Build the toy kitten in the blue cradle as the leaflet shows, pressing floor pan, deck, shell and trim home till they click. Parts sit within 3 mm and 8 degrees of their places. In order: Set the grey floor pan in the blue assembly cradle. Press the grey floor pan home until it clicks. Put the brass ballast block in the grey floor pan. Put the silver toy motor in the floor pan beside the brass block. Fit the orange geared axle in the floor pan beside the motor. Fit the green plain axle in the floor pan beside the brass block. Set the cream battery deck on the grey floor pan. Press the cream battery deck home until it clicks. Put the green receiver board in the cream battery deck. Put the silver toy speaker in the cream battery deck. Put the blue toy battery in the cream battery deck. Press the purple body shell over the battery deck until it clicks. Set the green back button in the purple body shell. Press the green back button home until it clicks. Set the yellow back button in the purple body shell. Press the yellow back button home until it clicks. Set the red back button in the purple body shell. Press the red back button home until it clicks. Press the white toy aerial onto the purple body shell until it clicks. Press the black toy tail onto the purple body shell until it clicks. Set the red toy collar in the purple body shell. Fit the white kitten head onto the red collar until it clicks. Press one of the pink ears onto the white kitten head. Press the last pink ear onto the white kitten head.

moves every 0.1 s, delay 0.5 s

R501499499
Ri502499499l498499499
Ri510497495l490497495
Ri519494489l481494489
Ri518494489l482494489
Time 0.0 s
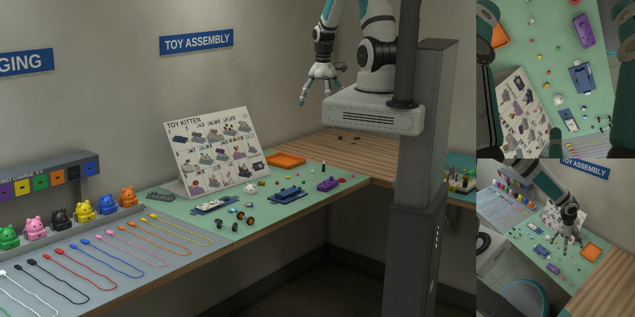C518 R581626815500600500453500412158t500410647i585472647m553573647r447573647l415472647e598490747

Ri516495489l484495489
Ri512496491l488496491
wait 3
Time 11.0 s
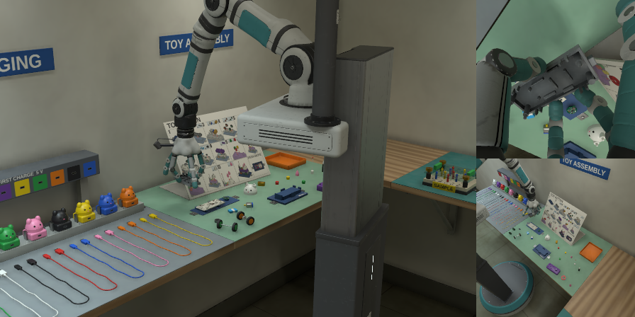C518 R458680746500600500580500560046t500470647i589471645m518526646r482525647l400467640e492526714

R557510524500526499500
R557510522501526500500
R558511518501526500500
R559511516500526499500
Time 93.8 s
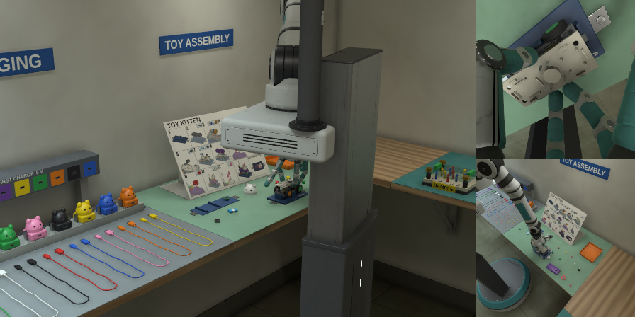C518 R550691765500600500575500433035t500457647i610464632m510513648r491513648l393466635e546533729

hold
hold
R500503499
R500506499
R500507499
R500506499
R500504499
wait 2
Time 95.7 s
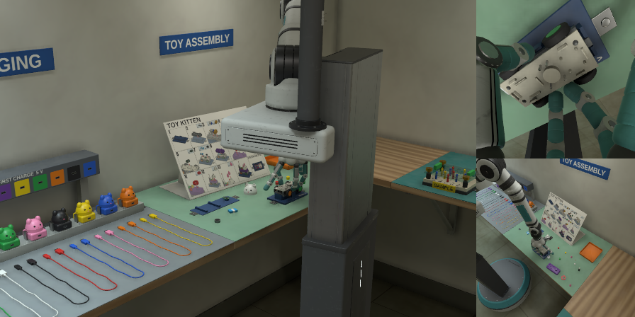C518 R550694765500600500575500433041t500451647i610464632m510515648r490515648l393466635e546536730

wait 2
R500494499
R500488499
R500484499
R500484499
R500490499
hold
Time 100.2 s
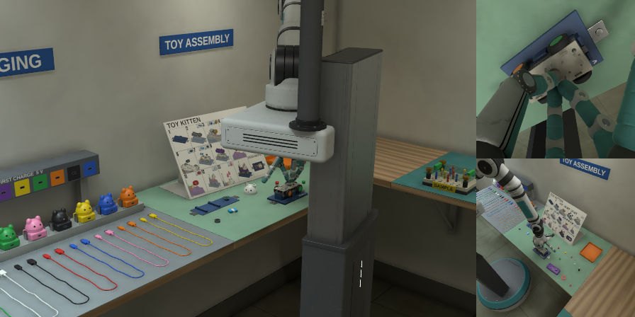C518 R548689769500600500575500434003t500491647i610464632m507507647r493507648l393466635e544532729

R500510498
R500504498t500501500
R500498498t500502500
R500491498t500503500
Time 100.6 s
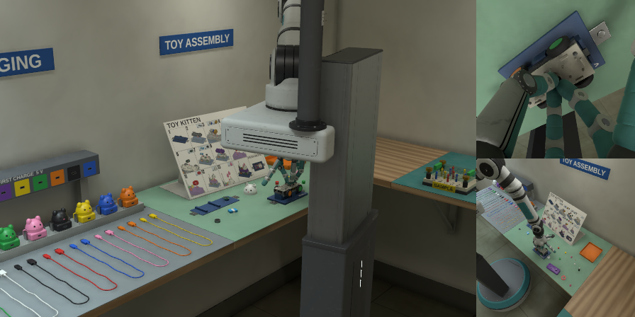C518 R548691769500600500575500433000t500492646i610464632m506505646r494505646l393466635e544535730

R500486499t500501500r501500500
R500489499t500499500
hold
hold
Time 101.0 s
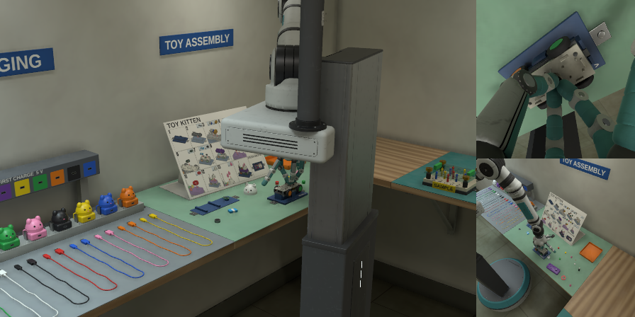C518 R548691769500600500575500434000t500492646i610464632m506506646r494506646l393466635e544535730

hold
Rm498500500r502500499
hold
hold
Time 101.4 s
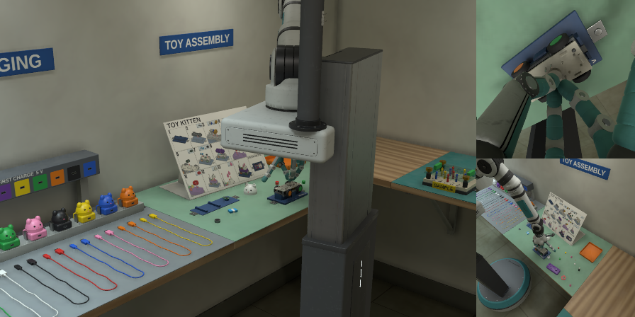C518 R548688769500600500575500433002t500493647i610464632m507507647r493507647l393466635e544531729

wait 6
R500501499
R500503499
R500506499
R500507499
R500509499
R500509499
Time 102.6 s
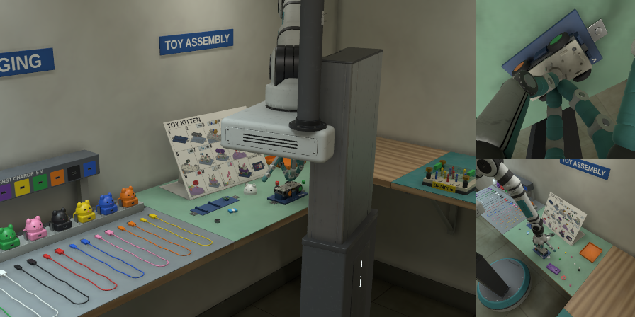C518 R548688769500600500575500433002t500492647i610464632m507507647r493507647l393466635e544531729

R500509499r502500500
R500512499m499500500
hold
R499510499
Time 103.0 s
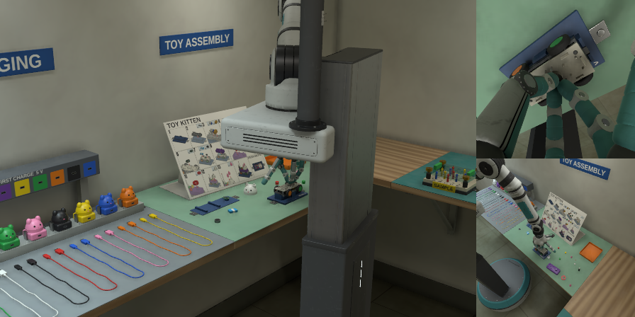C518 R548691769500600500575500433002t500492647i610464632m507507647r493507647l393466635e544533730

R499504499
R499497499
R500491499r501501500
R500486499
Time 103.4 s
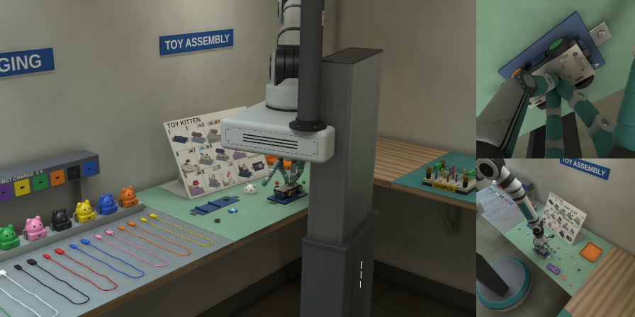C518 R548692769500600500575500433001t500492647i610464632m506505646r493505646l393466635e544535730

R500488499
hold
hold
hold
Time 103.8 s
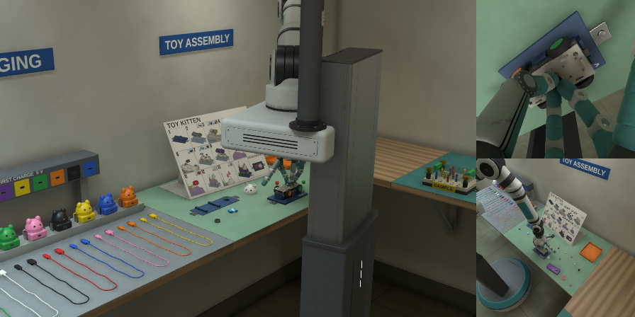C518 R548691769500600500575500433002t500492647i610464632m507506647r493506647l393466635e544534730

Rt500496502m501503501r499503501
Rt500476507i501500499m512519507r488519507l497499497
Rt500447508i502499498m528541508r472542508l496498496
Rt500432500i503499497m537552503r462554502
Rt500442492m536550493r465549493
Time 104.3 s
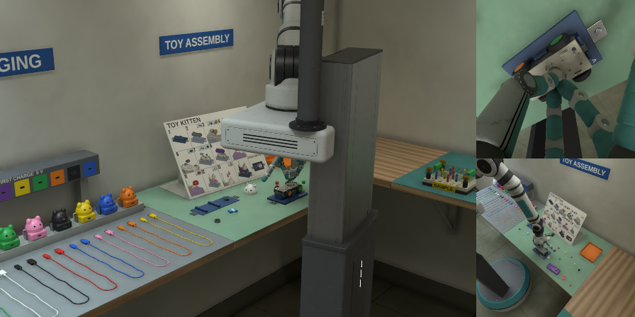C518 R548687769500600500575500434002t500492647i610464632m506506647r493506647l393466635e544531729

Rt500467491r478531491
hold
Rt500496499
hold
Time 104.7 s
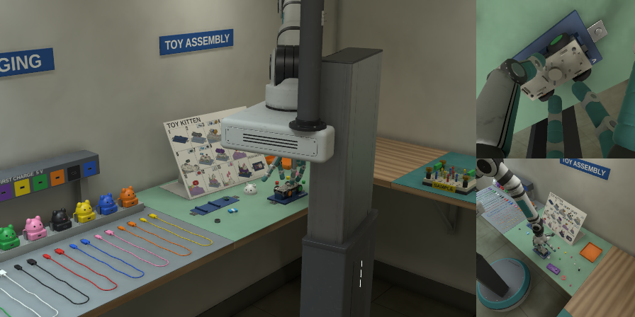C518 R548687769500600500575500433067t500456655i611464631m523531655r476532655l393466635e544531729

hold
hold
R498494498500498500500t500504500m498498500r501498500l495498495
R493489498500493500500t500507500m496495500r503496500
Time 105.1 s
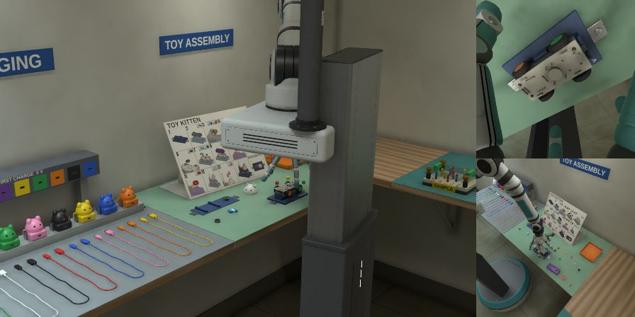C518 R548687769500600500575500433158t500411647i613463629m552571647r448571647l393465634e544531729

R483491497500483500500t500510500m494493500r505493500l495498495
R473496496500473500500t500510500m494492500r506492500
R466497495500466500500t500509500m494492500r506491500
R464498492500464500500t500506500m494491500r506491500
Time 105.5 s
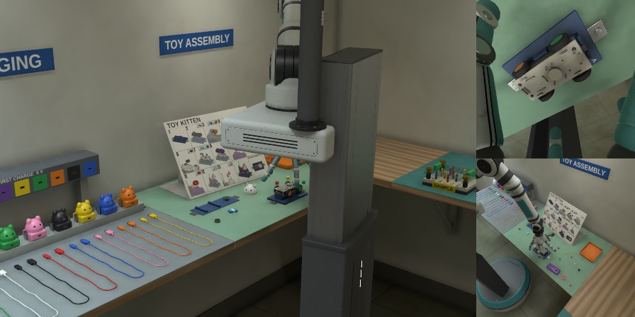C518 R548687769500600500575500434158t500410647i613463629m553572646r447572647l392465634e544531729

R464499491500464501500t500505500m494491500r506492500
R465500491500464501500t500505500m493491500r507492500
R466500491500464501500t500506500m493491500r507491500
R467501490500464500500t500507500m493491500r507491500
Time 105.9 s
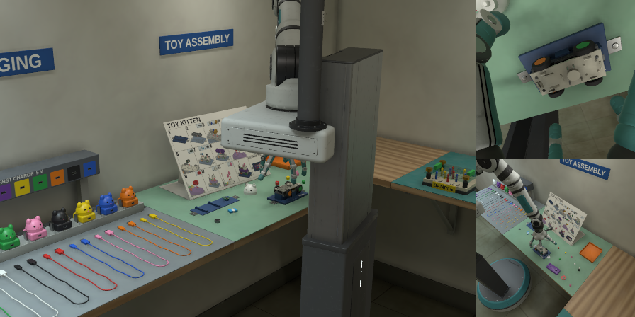C518 R539684768500600500591499459141t500422647i613463629m546564647r454563647l391465633e539528727

R467502491500464500500t500508500m493490500r506491500
R468504491500464501500t500508500m493490500r506491500
R469507492500464501500t500508500m493490500r507491500
R469509492500464500500t500508499m493490497r507490498
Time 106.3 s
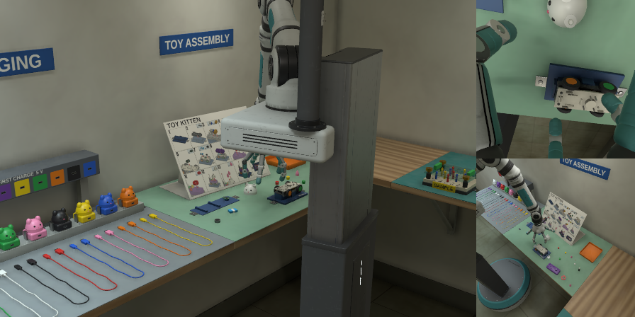C518 R523684765500600500599500513119t500429647i613463629m538553647r461554647l391465633e529527727

R469511492500464500500t500508499m493490493r507490494
R469512492500464501500t500509500m493491490r507490491
R472516493500467501500t500510500m494492489r506491489
R476519493500473500500t500511497m494492492r506492491
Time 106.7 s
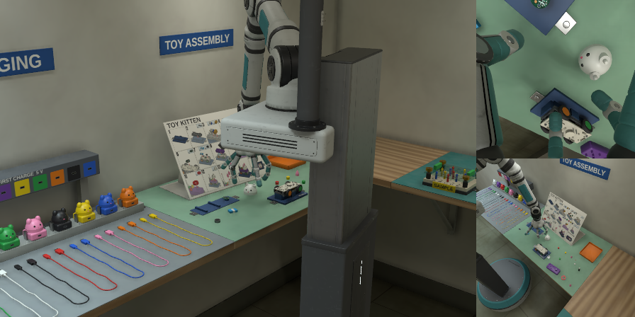C518 R509686762500600500578500563095t500439647i613463629m530542647r469543647l391465633e519528725

R485518495500484500500t500511493m498497496r506493495
R494514498500494501500t500511490m498497499r502497498
R500507499t500511489m498497500r502497499
Rt500510493
